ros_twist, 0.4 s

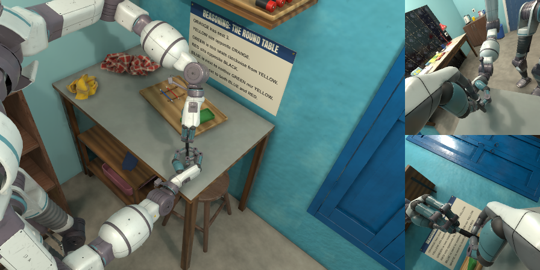R 571 189 97, 13 98 18, 99 -14 6, 0, tips 24 43 134, 27 68 136, 8 56 79. L 567 192 167, 0 2 -100, 17 98 2, 0, tips 20 -49 152, 34 -70 154, 9 -65 153. Base. Camera 368 -681 1110, 20 67 -72, 98 -20 8

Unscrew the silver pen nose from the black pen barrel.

right_twist: {linear: {x: 0.000, y: 0.000, z: 0.000}, angular: {x: 0.00, y: 0.00, z: 0.00}}
right_gripper: {position: 0.000}
right_thumb: {thumb_x: 0.000, thumb_y: 0.000, thumb_z: 0.000}
right_index: {index_x: 0.000, index_y: 0.000, index_z: 0.000}
right_middle: {middle_x: 0.000, middle_y: 0.000, middle_z: 0.000}
left_twist: {linear: {x: -0.003, y: 0.000, z: 0.001}, angular: {x: -0.02, y: 0.00, z: 1.19}}
left_gripper: {position: 0.000}
left_thumb: {thumb_x: 0.001, thumb_y: -0.004, thumb_z: 0.000}
left_index: {index_x: 0.000, index_y: 0.000, index_z: 0.000}
left_middle: {middle_x: 0.000, middle_y: 0.000, middle_z: 0.000}
cmd_vel: {linear: {x: 0.000, y: 0.000}, angular: {z: 0.000}}
